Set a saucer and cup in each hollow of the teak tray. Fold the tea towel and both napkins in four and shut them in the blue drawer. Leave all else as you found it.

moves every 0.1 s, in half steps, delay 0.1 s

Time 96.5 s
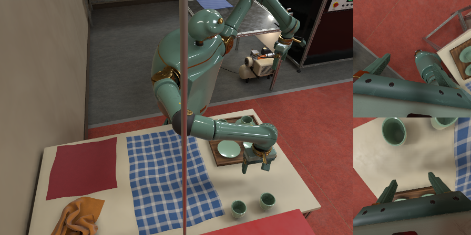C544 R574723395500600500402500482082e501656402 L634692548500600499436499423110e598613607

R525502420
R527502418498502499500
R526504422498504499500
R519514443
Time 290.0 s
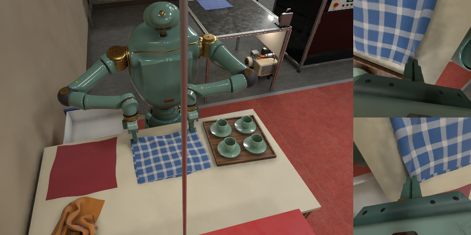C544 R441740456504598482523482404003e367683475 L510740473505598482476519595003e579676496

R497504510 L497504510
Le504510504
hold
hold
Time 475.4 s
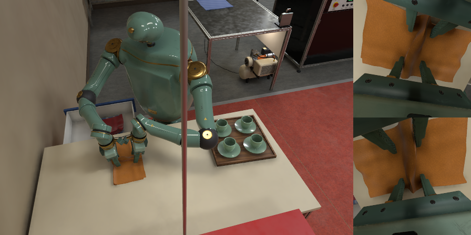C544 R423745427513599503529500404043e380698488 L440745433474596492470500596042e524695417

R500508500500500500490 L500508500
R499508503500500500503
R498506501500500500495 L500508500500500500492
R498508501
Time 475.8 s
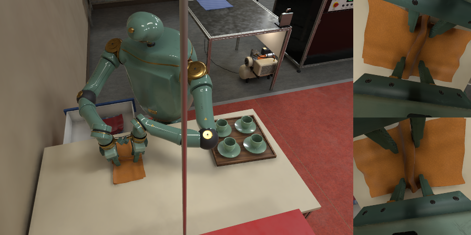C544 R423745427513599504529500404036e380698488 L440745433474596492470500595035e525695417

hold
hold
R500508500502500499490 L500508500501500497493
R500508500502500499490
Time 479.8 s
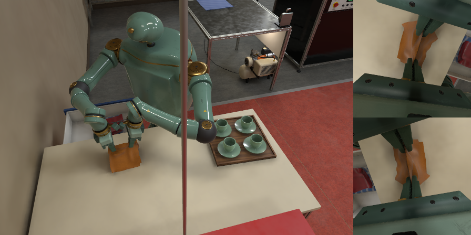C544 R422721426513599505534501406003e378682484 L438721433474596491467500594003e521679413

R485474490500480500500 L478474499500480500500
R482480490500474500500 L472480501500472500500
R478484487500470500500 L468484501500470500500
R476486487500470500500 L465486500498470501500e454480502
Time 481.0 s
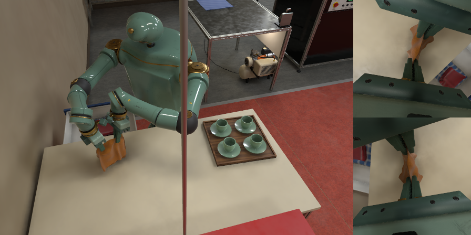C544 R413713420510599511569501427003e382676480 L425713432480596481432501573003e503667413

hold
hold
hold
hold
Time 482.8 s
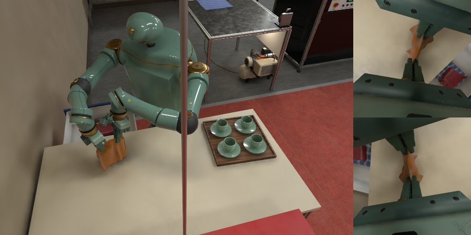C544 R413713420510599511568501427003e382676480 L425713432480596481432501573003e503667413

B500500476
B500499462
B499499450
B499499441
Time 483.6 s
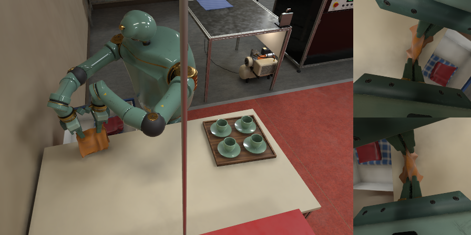C544 R386713439512599508550501413003e369676508 L401713448476596486451501587003e468667411

B499499428
B500499435
R502500501 B500499443
B500499453
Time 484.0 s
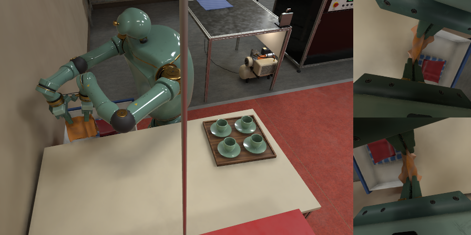C544 R364713464514599505528501404003e364676532 L380713470473596492473501596003e441667417

B500499465
B500500478
hold
hold
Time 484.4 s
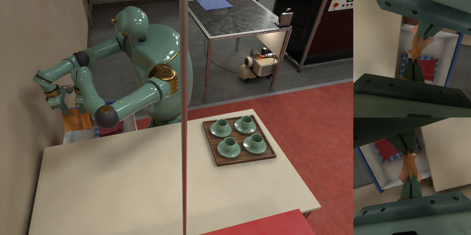C544 R356713478514599503517501401003e364676545 L373713481473596495484501599003e427667422

hold
hold
hold
hold
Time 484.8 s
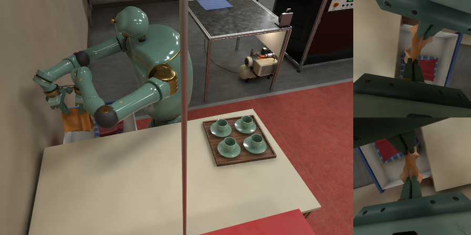C544 R356713478514599503517501401003e364676545 L373713481473596495484501599003e427667422

hold
hold
hold
hold
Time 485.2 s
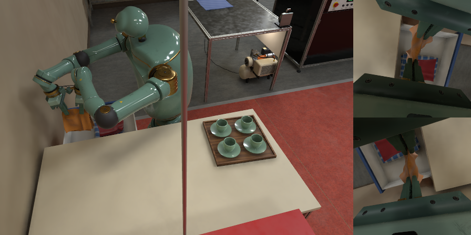C544 R356713478514599503517501401003e364676545 L373713481473596495484501599003e427667422

hold
hold
hold
hold
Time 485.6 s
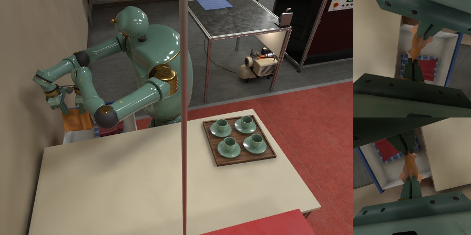C544 R356713478514599503517501401003e364676545 L373713481473596495484501599003e427667422

hold
hold
hold
hold
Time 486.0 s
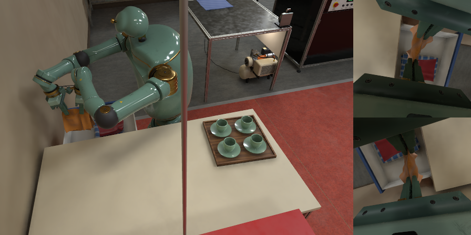C544 R356713478514599503517501401003e364676545 L373713481473596495484501599003e427667422

hold
hold
hold
hold
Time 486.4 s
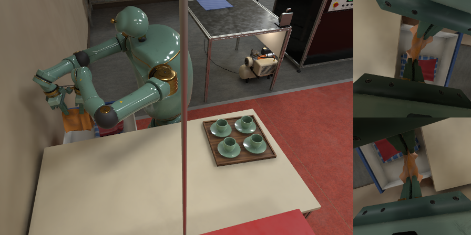C544 R356713478514599503517501401003e364676545 L373713481473596495484501599003e427667422

hold
hold
hold
R498508499496498500500 L498508499498498499500
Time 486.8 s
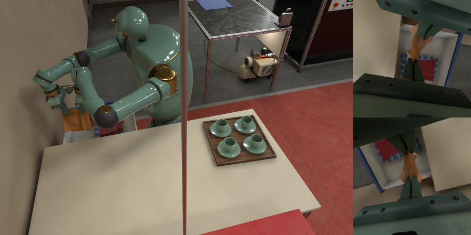C544 R356713478514599503517501401003e364676545 L373713481473596495484501599003e427667422

R495520497494498499500 L495520497494498499500
R491530496490496498500 L490530498490496498500
R490538493487496499500 L490536498488494497500
R490540493485494500500 L490540498487494499500
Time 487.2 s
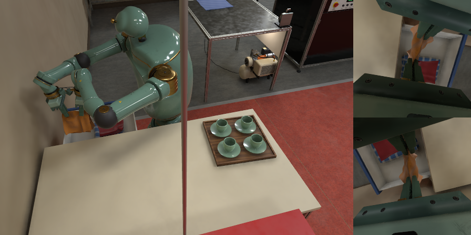C544 R355717477515599499519497402003e364680546 L372717480474596491482505598003e425668424

R490540493485494500500 L491542496487494499500
R492540494484496497500 L493540497486496498500
R495540496484498497500 L495538497484496497500
R497538496483500499500 L497536496482498496500
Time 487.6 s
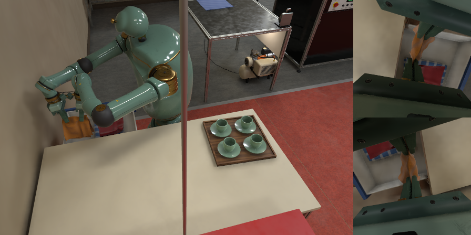C544 R353726475517598489522485404003e365689549 L369726480476595480478514597003e421671428

R499536497481500498500 L501536498482500496500
R501536498482498496500 L501536498482500496500
R501538498482498496500 L500536500482498496500
R500538500482500496500 L500536500482498496500e482520534
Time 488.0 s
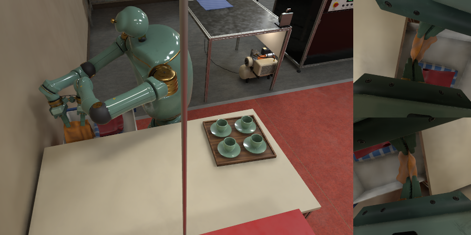C544 R352734475520595477523473407003e366698554 L369734479479592468478528593003e417673434

R499536502482500496500 L498534504482498496500
R498532508484500497500 L498530508484500497500
R495526515487500499500 L498526514488500497500
R495520520490500498500 L495520520492500498500
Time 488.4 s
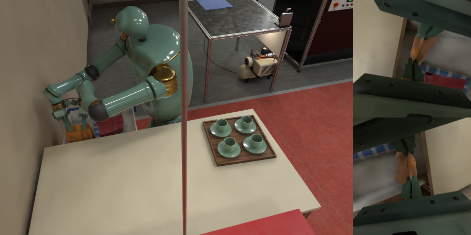C544 R352742475523591466522462410003e368707559 L368741479482588457478539589003e413676442

R494518522492500498500 L494518522494500499500
R494516522494500499500 L493516523494500499500
R493516523496500498500 L493516523
R493516523 L493516523
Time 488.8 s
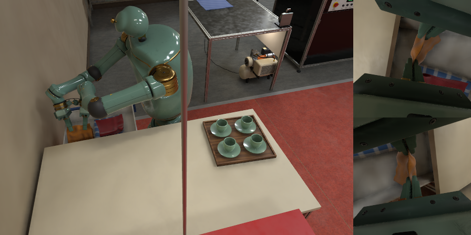C544 R350747479524588460521455413003e369712566 L367746484484586451478545586003e410679449

R494518526502500501500 L493518523
R494518526504500502500 L493518525504500502500
R493518523506500501500 L493518525506502501500
R494518522506500501500 L494518522506502501500
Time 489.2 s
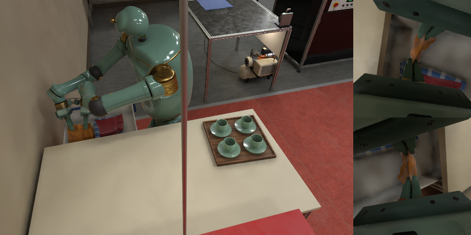C544 R349751485524588460521455413003e369714570 L365750489484586451478545586003e409682455

R495514520506500501500 L496516518505500503500
R497512516 L497510516
R497508512502500501500 L497508512504500502500
hold
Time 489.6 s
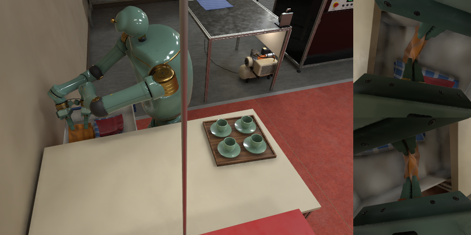C544 R347754489524590464522459412003e369714572 L364754493483587454478542588003e408685458

hold
hold
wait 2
R499498502 L499498502
hold
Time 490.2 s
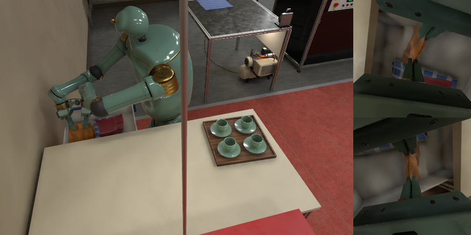C544 R347755490523590464522459411003e369715572 L364754494483588456478540589003e409686458

hold
hold
R501490498 L503490499498500499500
R504480497498500499500 L504482497496500498500
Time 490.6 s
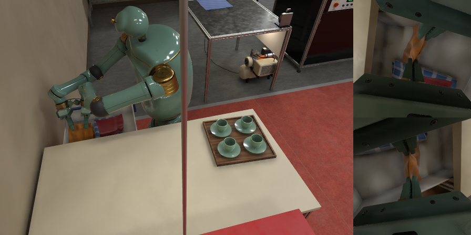C544 R347755490523590464522459411003e369714573 L363754494483588455478541589003e408686458

R504472495496500500500 L504472495494500499500
R506468492494500499500 L505466494494500499500
R506466487492498498500 L505464489492500498500
R508468482493498497500 L508468484493500497500
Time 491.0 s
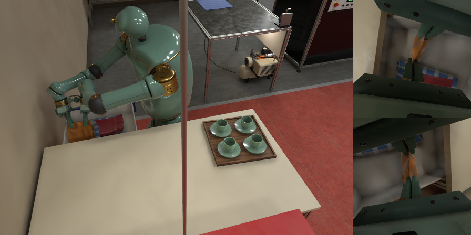C544 R348748488524589461522456413003e368713573 L364748493483586452478544587003e408681458

R511478472493500497500 L510478474493500497500
R511488463494500499500 L510490465492500498500
R510498460494500499500 L511498459494500499500
R511500459494500499500 L512498459495500497500e510502469
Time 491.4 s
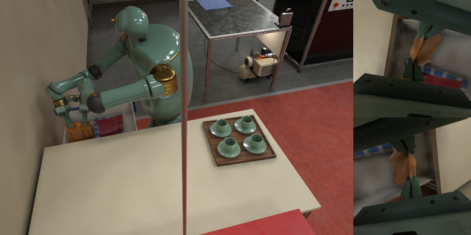C544 R350745482525587457522451415003e368712570 L366745486484583447479550584003e408677455

R510502460 L512500459495500497500
R509504462496502500500 L511504463495500497500
R509510471494502499500 L507510470494500499500
R507518481494500499500 L505518480494500499500
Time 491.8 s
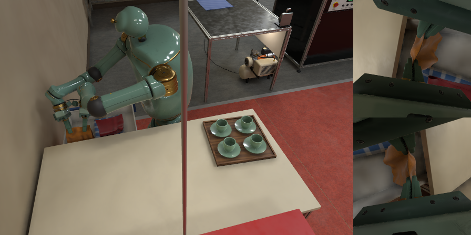C544 R351746473526585454521448417003e370712563 L368745478486582444480553583003e410677449

R502524492494500499500 L502524490494500499500
R499524497 L501524498
R498516510 L498516510498500499500
R498508519e505514513 L496510518
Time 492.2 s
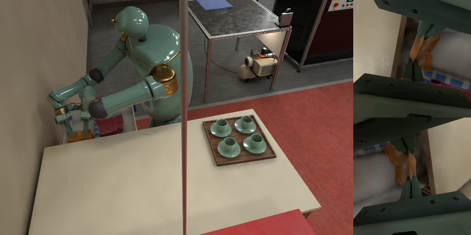C544 R352751472527583451520445419003e372714562 L368750476486580442480556581003e410680449

R494504526 L495504524502500501500
R494500528 L494500528
R494498528502500501500 L494498528502500501500
R494500526 L495500529502500501500
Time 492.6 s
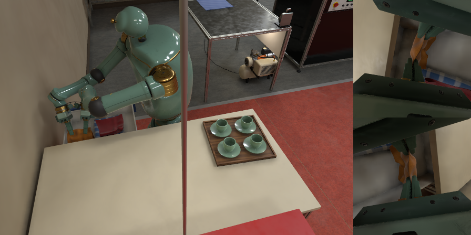C544 R350751476526583451520445419003e372716566 L367751481486580442480555581003e409681453

R494502526503500499500 L494502526504500502500
R494502526504500500500 L493504525
R494504526506500501500 L493506525506500501500
R494508526508498502500 L494508528510500502500
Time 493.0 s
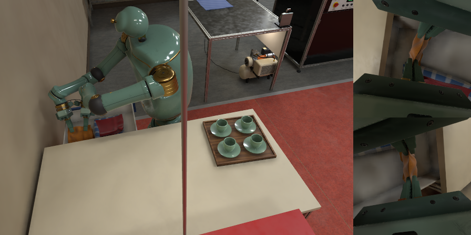C544 R349752482526584453520447417003e371717570 L365752486486581443480554582003e408682458

R493512525510500502500 L495512524512500503500
R493514525512500503500 L495514524512500503500
R496514522512500503500 L494514522510500502500
R495512520510500502500 L495514520509500504500
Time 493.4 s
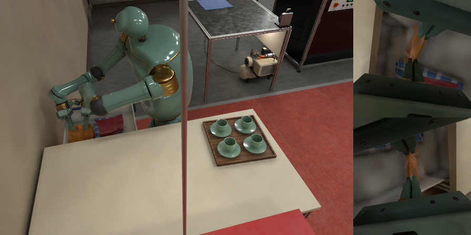C544 R347755488525588459521454414003e370716572 L364754492484585450479547586003e408685459

R497510516508500502500 L498512514507500503500
R499506511506500501500 L499506511505500503500
R499504506 L499502506
hold
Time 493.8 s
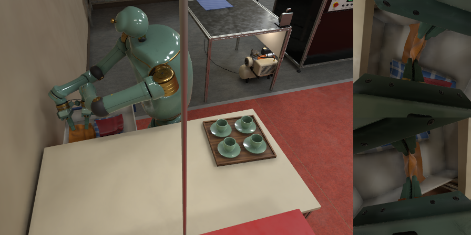C544 R347757491523590464522459411003e370716573 L363757495483587455478541588003e408687460

hold
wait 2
R500502504504500502500 L500504504504500500500
R500508509505500503500 L498510508506500501500
R498514514510500502500 L496516514510500502500
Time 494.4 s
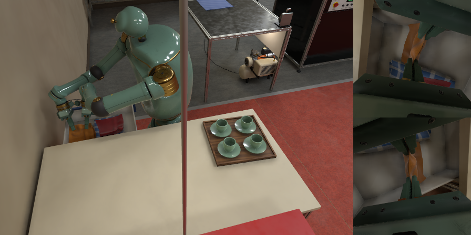C544 R346758492523591466522461411003e370716573 L363757496483588456478540589003e408688460

R496518518512500503500 L496518518512502503500
R496518518512500503500 L496520518514502504500
R495518520512500503500 L496520518514500504500
R495518520514500504500 L496520518514500504500
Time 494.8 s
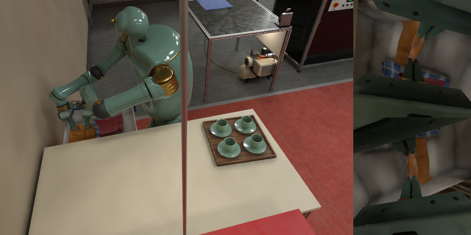C544 R345761495521594473523468408003e369715573 L362761500481591464478532592003e410691460

R495518520514500502500 L495520520514500502500
R498520519516500503500 L495520520516500503500
R496520518516500503500 L497520521517500506500
R496518518515500505500 L496518518517500506500
